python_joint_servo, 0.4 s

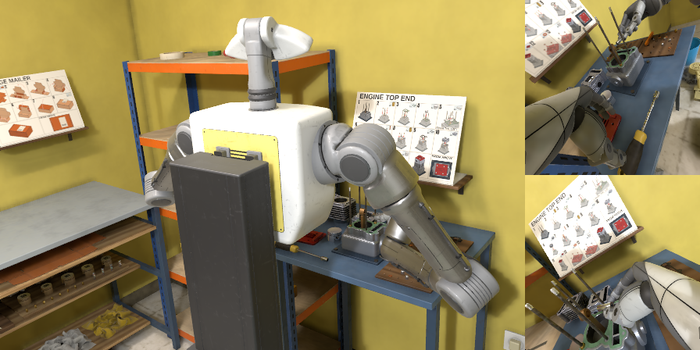R joints 16 33 -54 104 -29 -28 142, 589 -24 143, 31 87 -38, 94 -34 0, 1, tips 17 39 134, 17 62 135, 7 48 68, -12 47 61. L joints 9 55 -34 127 43 -62 17, 487 263 96, -8 1 -100, -80 60 7, 70, tips 12 -9 134, 25 -95 136, 6 -94 135, -11 -94 131. Torso joints 881. Base. Camera -814 -707 817, 73 61 -31, 62 -78 -8
right.servo_j([0.271, 0.577, -0.937, 1.809, -0.509, -0.487, 2.480])
right.gripper.move(0.001)
right.move_thumb(0.017, 0.039, 0.134)
right.move_index(0.017, 0.062, 0.135)
right.move_middle(0.007, 0.048, 0.068)
right.move_ring(-0.012, 0.047, 0.061)
left.servo_j([0.164, 0.965, -0.597, 2.220, 0.744, -1.083, 0.303])
left.gripper.move(0.070)
left.move_thumb(0.012, -0.009, 0.134)
left.move_index(0.025, -0.095, 0.136)
left.move_middle(0.006, -0.094, 0.135)
left.move_ring(-0.011, -0.094, 0.131)
torso.move(0.881)
base.move(0.000, 0.000, 0.000)

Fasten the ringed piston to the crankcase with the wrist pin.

right.servo_j([0.271, 0.578, -0.936, 1.810, -0.509, -0.485, 2.481])
right.gripper.move(0.000)
right.move_thumb(0.017, 0.049, 0.131)
right.move_index(0.019, 0.052, 0.132)
left.servo_j([0.386, 0.782, -0.683, 1.989, 0.726, -1.162, 0.345])
left.gripper.move(0.064)
left.move_thumb(0.012, -0.011, 0.134)
left.move_index(0.025, -0.091, 0.135)
left.move_middle(0.006, -0.092, 0.135)
left.move_ring(-0.011, -0.092, 0.131)
